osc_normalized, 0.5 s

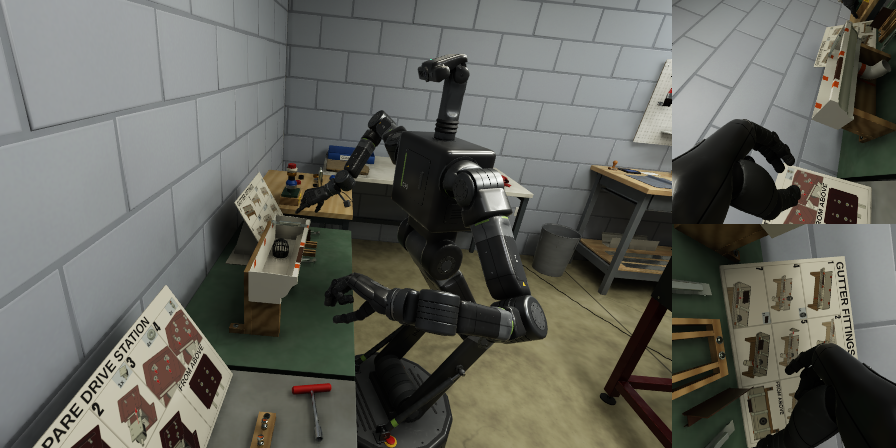R 274 -504 159, 22 -53 -82, 96 27 8, 57, tips 15 -2 125, 15 96 126, 6 44 74, -10 41 65, -22 39 59. L 416 378 302, 64 -30 -71, -15 85 -50, 22, tips 15 -28 125, 24 -65 126, 6 -65 126, -10 -40 66, -22 -39 59. Base. Camera 637 971 772, -30 -87 -40, -95 28 9

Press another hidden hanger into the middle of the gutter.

[-0.157, -0.379, -0.444, -0.122, 0.095, -0.701, -0.18, 0.000, 0.000, 0.000, 0.000, 0.000, 0.000, 0.000, 0.000, 0.000, 0.000, 0.000, 0.000, 0.000, 0.000, 0.000, 0.000, 0.000, 0.000, 0.000, 0.000, 0.000, 0.54, 0.000, 0.000, 0.000, 0.000, 0.000, 0.000, 0.000, 0.000, 0.000, 0.000, 0.000, 0.000, 0.000, 0.000, 0.000, 0.000, 0.000, 0.000]
